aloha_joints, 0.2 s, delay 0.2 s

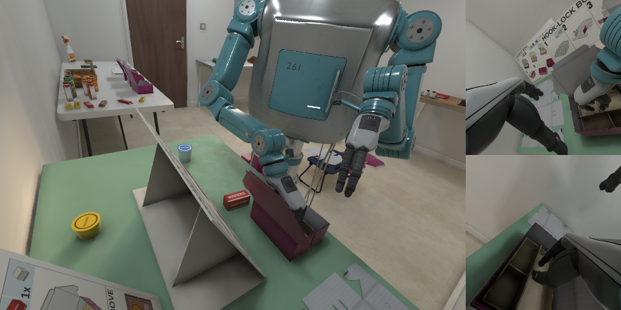R joints 37 9 -67 81 28 -48 11, 420 81 36, 1 7 -100, 61 79 6, 5, tips 15 33 124, 15 62 126, 6 44 74. L joints 12 15 -23 137 1 -100 21, 401 165 212, 9 5 -99, -99 11 -8, 96, tips 15 12 123, 21 -106 124, 4 -106 125. Torso joints 402. Base. Camera 860 74 465, -80 -31 -51, -42 90 10
[0.215, 0.264, -0.398, 2.390, 0.013, -1.749, 0.360, 1.00, 0.015, 0.012, 0.123, 0.021, -0.106, 0.124, 0.004, -0.106, 0.125, 0.642, 0.153, -1.166, 1.417, 0.494, -0.837, 0.193, 0.05, 0.015, 0.033, 0.124, 0.015, 0.062, 0.126, 0.006, 0.044, 0.074, 0.402, 0.000, 0.000, 0.000]

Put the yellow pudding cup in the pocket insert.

[0.216, 0.264, -0.398, 2.390, 0.013, -1.751, 0.360, 1.00, 0.015, 0.012, 0.123, 0.021, -0.106, 0.124, 0.004, -0.106, 0.125, 0.720, 0.210, -1.142, 1.641, 0.540, -1.018, 0.264, 0.06, 0.015, 0.032, 0.125, 0.015, 0.062, 0.125, 0.006, 0.044, 0.074, 0.401, 0.000, 0.000, 0.000]
